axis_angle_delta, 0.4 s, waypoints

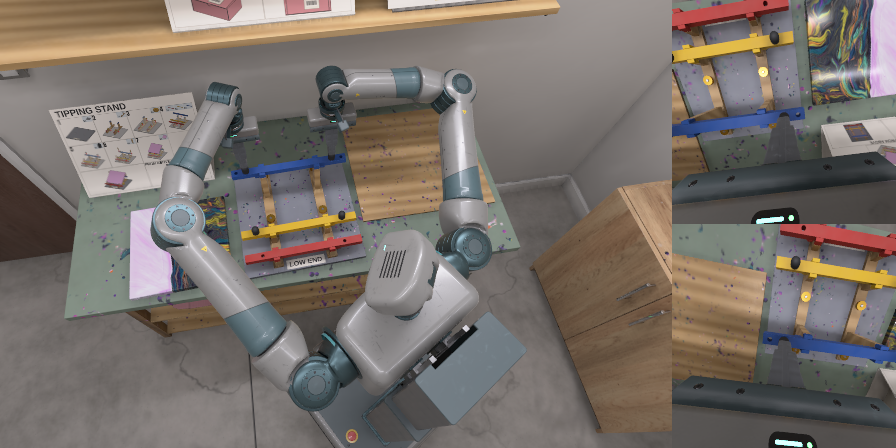R 565 -218 207, 0 0 -100, 46 89 0, 0. L 689 18 210, 0 0 -100, 46 89 0, 0. Base. Camera -43 283 1228, 35 -30 -89, -63 -77 1

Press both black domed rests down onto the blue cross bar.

right position: -0.1 0.0 -0.3
left position: -0.1 0.0 -0.7; rotation: -0.77 0.64 -0.01 0.1; gripper: 0.0
